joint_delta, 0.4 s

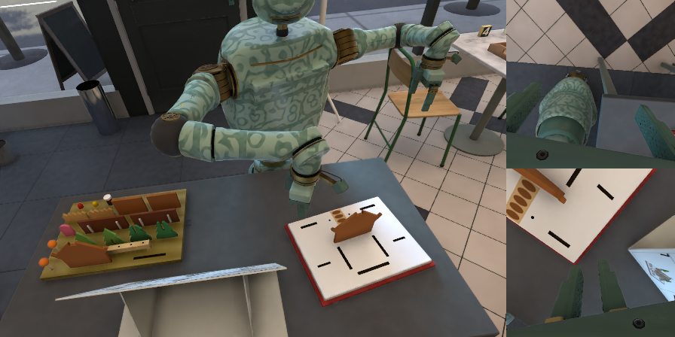R joints 110 40 -102 104 128 -100 51, 486 -177 162, 0 0 -100, 68 -74 0, 19. L joints 137 103 -112 132 147 -137 144, 298 433 200, 0 0 -100, 88 -48 0, 110. Torso joints 296. Base. Camera 869 -467 763, -67 28 -69, 45 89 -7

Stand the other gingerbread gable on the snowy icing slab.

R536623461578496504628500 L500500500501500500501500 B500500500
